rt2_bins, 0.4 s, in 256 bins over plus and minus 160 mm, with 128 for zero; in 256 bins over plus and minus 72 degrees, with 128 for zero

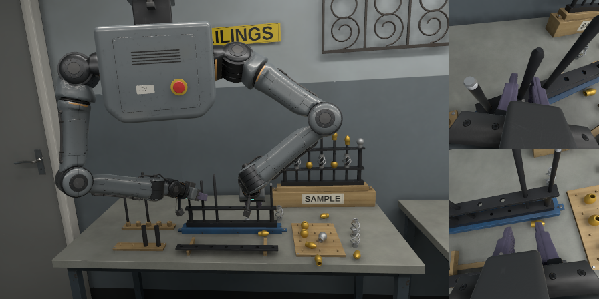R 142 -303 937, 70 -18 -70, -24 -97 0, 36. L 307 -107 924, 63 -60 -49, -69 -72 0, 22. Base. Camera -1088 -66 1468, 97 -11 -24, -12 -99 -6

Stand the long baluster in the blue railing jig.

0 114 141 167 127 133 136 157 112 150 145 128 128 128 195 128 128 128
